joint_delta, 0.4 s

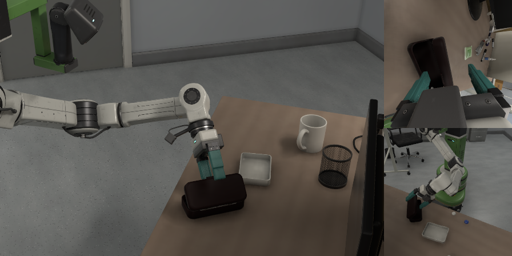R joints -87 57 65 75 -94 -82 -24, 802 310 848, 53 -51 -67, 48 -47 74, 94. Torso joints 302. Camera 1301 -828 1765, -38 76 -52, 89 46 2

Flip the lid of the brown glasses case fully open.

R502510505505512496488444
